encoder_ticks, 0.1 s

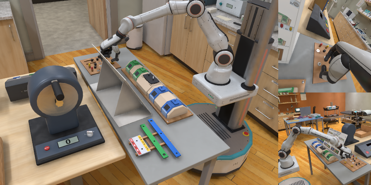R joints 34 31 83 7 36 -35, 695 -364 42, 0 1 -100, 94 -34 -1, 7, tips 24 47 155, 25 88 157, 9 61 105, -14 57 94, -30 56 84. Torso joints 321. Base. Camera 1107 1013 825, -34 -73 -59, -91 41 2
2436,2399,2992,2132,2462,1653,7,24,47,155,25,88,157,9,61,105,-14,57,94,-30,56,84,321,0,0,2048

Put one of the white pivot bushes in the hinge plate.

2433,2402,2992,2132,2458,1656,7,24,46,155,25,87,157,9,61,105,-14,57,93,-30,56,84,320,0,0,2048
